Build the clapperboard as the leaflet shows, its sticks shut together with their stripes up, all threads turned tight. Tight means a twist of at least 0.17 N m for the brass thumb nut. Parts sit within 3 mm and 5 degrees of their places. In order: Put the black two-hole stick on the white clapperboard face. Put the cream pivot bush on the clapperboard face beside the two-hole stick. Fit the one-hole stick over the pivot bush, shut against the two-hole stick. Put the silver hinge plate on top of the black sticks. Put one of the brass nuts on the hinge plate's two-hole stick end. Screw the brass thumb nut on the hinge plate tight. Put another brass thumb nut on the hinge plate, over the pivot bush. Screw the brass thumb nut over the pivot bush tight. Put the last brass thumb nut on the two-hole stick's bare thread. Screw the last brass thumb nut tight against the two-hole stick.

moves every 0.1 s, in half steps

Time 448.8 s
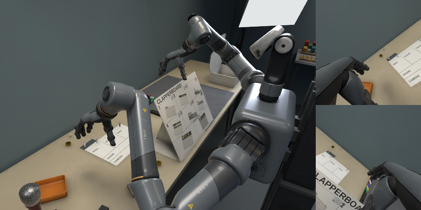C529 R520596497499600500412499548096t517487622i529606624m506607625r482607621e599586544 L454621411500600501588500452096t517513622i529394623m506393625r482393621e508625331

hold
R500496500 L500494500
R500484500e500484500 L500484500e500484500
R500468500e500468500 L500470500e502468499
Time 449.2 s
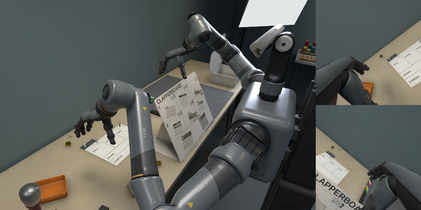C529 R520594498499600500412499548096t517487622i529606624m506607625r482607621e599585544 L454619411500600501588500452096t517513622i529394623m506393625r482393621e508624331

R502456499e500456500 L502456499e500458500
R502448499e497454499 L502446499e497454502
R500448500e497454499 L500448500e497452502
R500454500e500456500 L500454500e498456501
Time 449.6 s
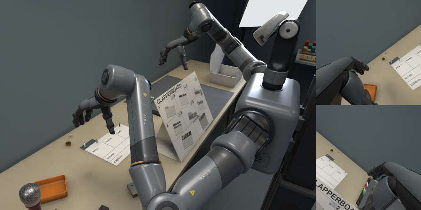C529 R520583497499600500412499548096t517487622i529606624m506607625r482607621e598575544 L454608411500600501588500452096t517513622i529394623m506393625r482393621e508614332

R500458500e500458500 L500460500e500458500
R500458500e500458500 L500460500e500458500
R500460500e500460500 L500460500e500460500
R501462502e501460502 L500460500e500460500
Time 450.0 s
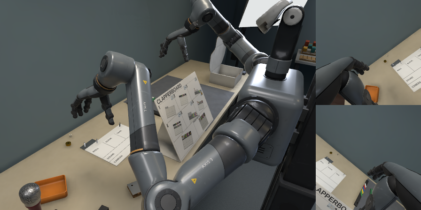C529 R520574497499600500412499548096t517487622i529606624m506607625r482607621e598566543 L454599411500600501588500452096t517513622i529394623m506393625r482393621e508605332

R501464502e503460501 L500462500e502460499
R500468500e504462502 L500470500e505464497
R502482499e503476501 L502484499e505478497
hold
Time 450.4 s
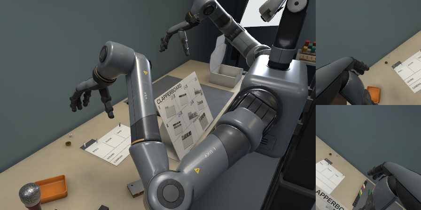C529 R520569497499600500412499548096t517487622i529606624m506607625r482607621e599558544 L454594410500600501588500452096t517513622i529394623m506393625r482393621e509598331

hold
L498498501
hold
hold
hold
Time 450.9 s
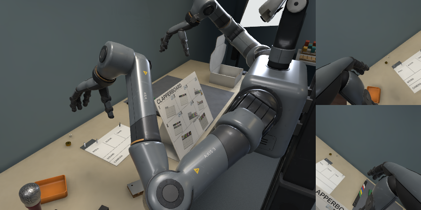C529 R520569498499600500412499548096t517487622i529606623m506607625r482607621e599559544 L454594411500600501588500452096t517513622i529394623m506393625r482393621e508598331

Lr501511501
Lr504542495
Lr505563468
Lr504553450
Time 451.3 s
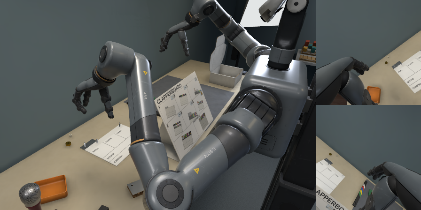C529 R520569498499600500412499548096t517487622i529606623m506607625r482607621e599559544 L454594411500600501588500452096t517513622i529394623m506393625r487447605e508598331

R500500500 Lr501527455
hold
Lr500502492
Lm500501500r500499495
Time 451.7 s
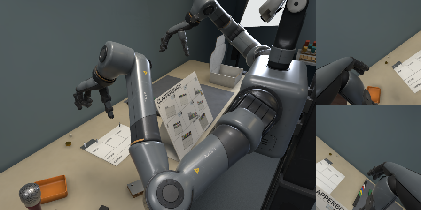C529 R520569498499600500412499548096t517487622i529606623m506607625r482607621e599559544 L454594411500600501588500452096t517513622i529394623m506393625r487461570e508598331

L500506496t500494502i499506501m500506500
L499516487t500489502i499511501m500512500
L498534471500498500500t500488502i499511501m500512500
L497552454t500489500i499512500m500512500
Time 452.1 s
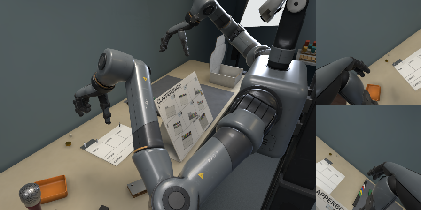C529 R520569498499600500412499548096t517487622i529606623m506607625r482607621e599559544 L453599406500600501588500453080t517502624i528405625m506405625r487460567e512600329

L497568438500496500500t500490500i499512500m500512500
L494578430500496500500t500491499i499511500m500512500
L495584428500496500500t500489500i499511500m500512500
L495582428498496501500t500489500i500505500m500505500
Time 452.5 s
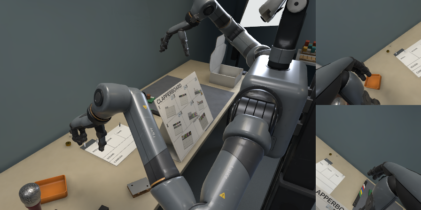C529 R520569497499600500412499548096t517487622i529606623m506607625r482607621e599559544 L452616391500600501590500455054t517490624i527419625m506419625r487460567e526610322

L493582429498496501500t500496500i500505500m500505500
L493584429498496501500t500497500m500503500
L493582429500496500500t500502500i500501500m500501500
L495584428499496498500t500496500i500502500m500502500r500500499
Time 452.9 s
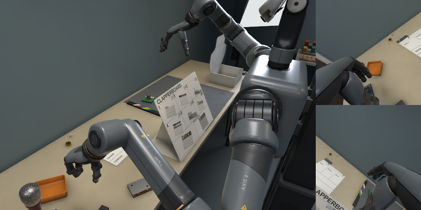C529 R520569498499600500412499548096t517487622i529606623m506607625r482607621e599559544 L451634375500600501591500458048t517487624i526422625m506422625r487460567e542616318

L494582426497494499500t500498500i500501500m500501500r500501500
L493582429t500496500i500502500m500502500r500500499
L494582430500496500500t500491499i500505499m500505499r500500498
L494580433500496500500t500499500i500500499m500499500r500499500
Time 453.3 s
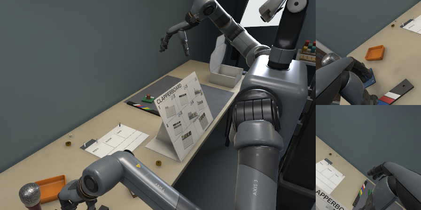C529 R520569498499600500412499548096t517487622i529606623m506607625r482607621e599559544 L449652360501600500592500461038t517480623i526426624m506425624r487460565e552620317

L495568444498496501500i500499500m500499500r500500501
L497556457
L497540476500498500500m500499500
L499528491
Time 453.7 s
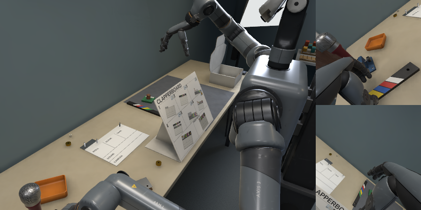C529 R520569497499600500412499548096t517487622i529606623m506607625r482607621e599559544 L449664352500600500593500463043t517483624i526423625m506423624r487460567e556622318

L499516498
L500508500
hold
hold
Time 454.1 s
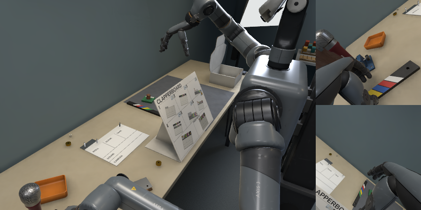C529 R520569498499600500412499548096t517487622i529606623m506607625r482607621e599559544 L449665352500600500593500463043t517483624i526423625m506423624r487460567e556622318

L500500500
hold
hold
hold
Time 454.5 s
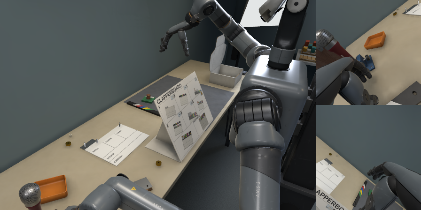C529 R520569498499600500412499548096t517487622i529606623m506607625r482607621e599559544 L448665352500600500593500463043t517483624i526423625m506423624r487460567e557622319

hold
hold
L502498499
L506494494
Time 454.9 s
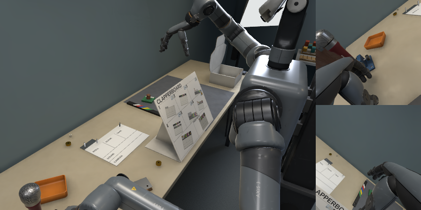C529 R520569498499600500412499548096t517487622i529606623m506607625r482607621e599559544 L449665352500600500593500463043t517483624i526423625m506423624r487460567e557622318

L512490485
L525486468501498502500
L537484451501496502500
L545490441500494500500
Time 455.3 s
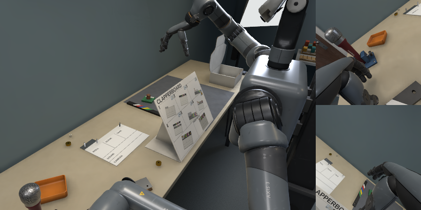C529 R520569498499600500412499548096t517487622i529606623m506607625r482607621e599559544 L455662344499600500594501465043t517483624i526423625m506423624r487460567e563620316

L547498440500494500500
L536504452
L523510469499498498500
L512514485
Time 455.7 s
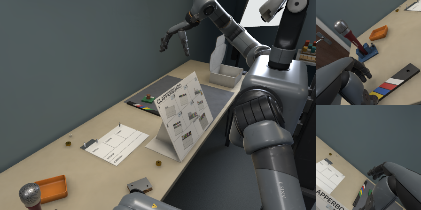C529 R520569497499600500412499548096t517487622i529606623m506607625r482607621e599559544 L462664334500600500594500467043t517483624i526423625m506423624r487460567e572618315

L503514493
L499510498
L500506500
hold
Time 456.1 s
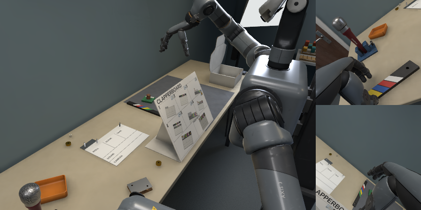C529 R520569497499600500412499548096t517487622i529606623m506607625r482607621e599559544 L462665334500600500594500467043t517483624i526423625m506423624r487460567e573618315

L500502500
hold
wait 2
L500504500
L500510500
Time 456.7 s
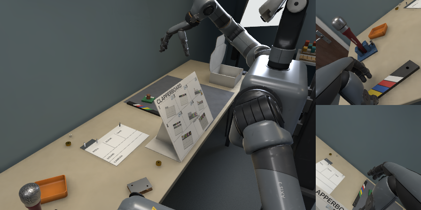C529 R520569498499600500412499548096t517487622i529606623m506607625r482607621e599559544 L462666334500600500594500467043t517483624i526423625m506423624r487460567e573618315

L502516499
L502520499
L500522500501500502500
L500520500
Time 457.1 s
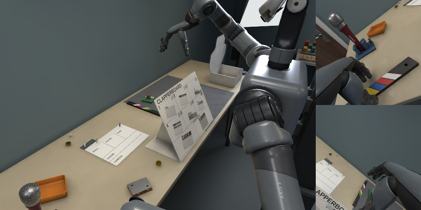C529 R520569498499600500412499548096t517487622i529606623m506607625r482607621e599559544 L462670334500600500594500467043t517483624i526423625m506423624r487460567e573620316

L500518500
L500516500
L500512500
L499510498
